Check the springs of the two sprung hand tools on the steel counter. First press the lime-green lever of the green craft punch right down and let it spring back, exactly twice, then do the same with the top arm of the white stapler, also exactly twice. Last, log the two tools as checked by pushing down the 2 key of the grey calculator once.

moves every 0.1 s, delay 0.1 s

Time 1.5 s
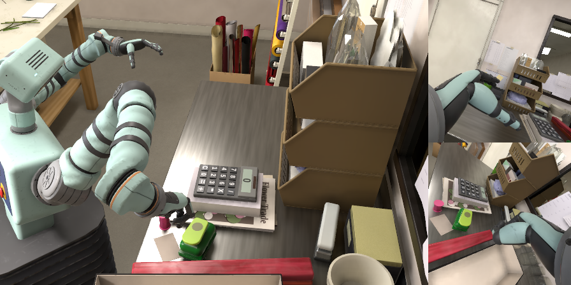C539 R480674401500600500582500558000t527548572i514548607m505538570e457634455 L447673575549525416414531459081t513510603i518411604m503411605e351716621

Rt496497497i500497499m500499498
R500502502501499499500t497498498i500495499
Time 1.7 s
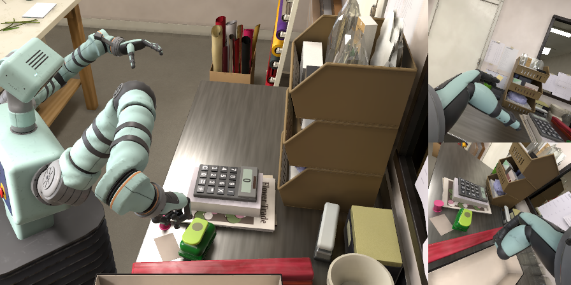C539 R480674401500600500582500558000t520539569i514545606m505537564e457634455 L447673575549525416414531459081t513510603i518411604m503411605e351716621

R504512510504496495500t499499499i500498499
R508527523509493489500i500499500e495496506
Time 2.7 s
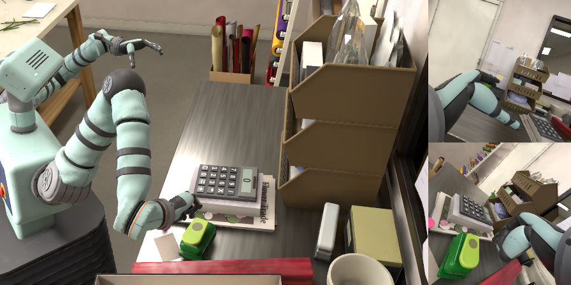C539 R487699429527593526566463565000t518537567i514540605m505536563e451630460 L447673576549525416414531459081t513510603i518411604m503411605e351716621

hold
hold
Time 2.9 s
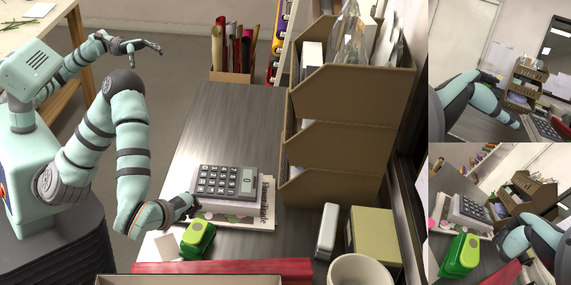C539 R487699429527593526567463565000t518537567i514540605m505536563e451630460 L447673575549525416414531459081t513510603i518411604m503411605e351716621

hold
R498498499
R498497499
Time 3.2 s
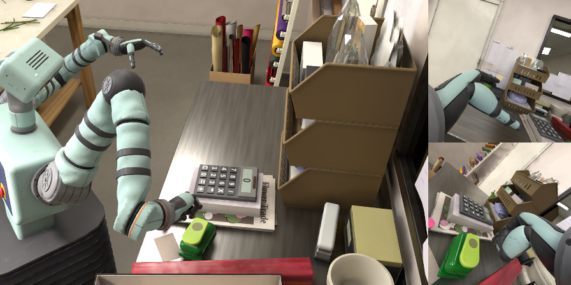C539 R487699429526593526567463565000t518537567i514540605m505536563e451630460 L447673576549525416414531459081t513510603i518411604m503411605e351716621

hold
hold
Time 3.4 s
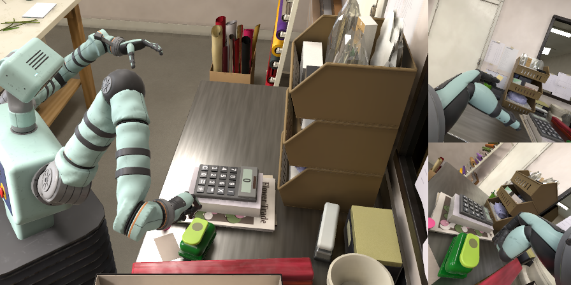C539 R486698429526593526567463565000t518537567i514540605m505536563e450630460 L447673576549525416414531459081t513510603i518411604m503411605e351716621

R498505499
R498512499
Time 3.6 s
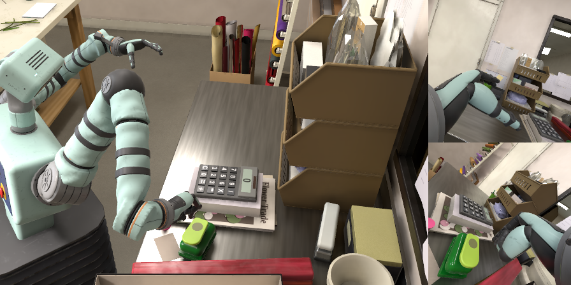C539 R486698429526593526567463565000t518537567i514540605m505536563e450630460 L447673575549525416414531459081t513510603i518411604m503411605e351716621

R499519499
R499524499
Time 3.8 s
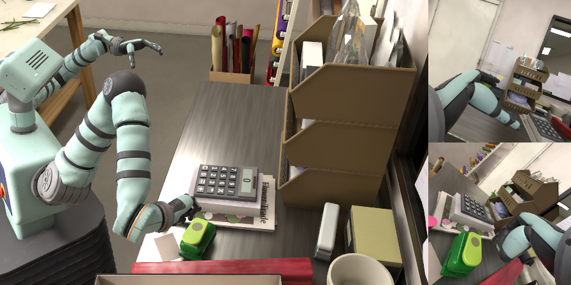C539 R486701429527593526566463565000t518537567i514540605m505536563e452631459 L447673576549525416414531459081t513510603i518411604m503411605e351716621

R498526499
R498526499500499500500
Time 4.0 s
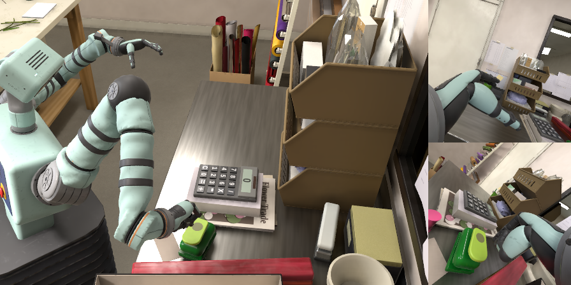C539 R486707429527593526567463565000t518537567i514540605m505536563e455633457 L447673576549525416414531459081t513510603i518411604m503411605e351716621

R499524500
R500520500
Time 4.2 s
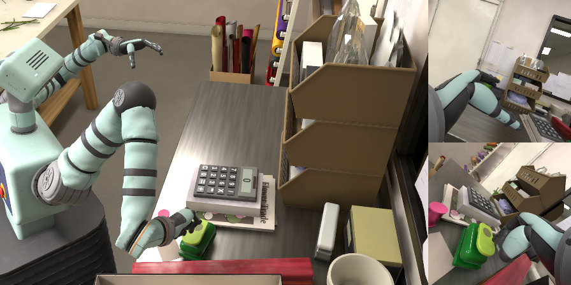C539 R486713429526593526566463565000t518537567i514540605m505536563e458635454 L447673576549525416414531459081t513510603i518411604m503411605e351716621

R500516500
R500515501
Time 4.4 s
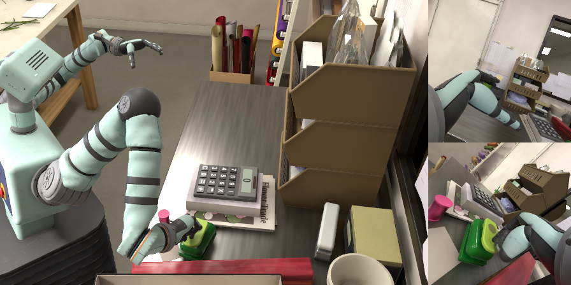C539 R486717429527593527566462565000t518537567i515539604m505536563e460637452 L447672575549525417414532459081t513510603i518411604m503411605e351716621

R501513503i500502501
R502512503
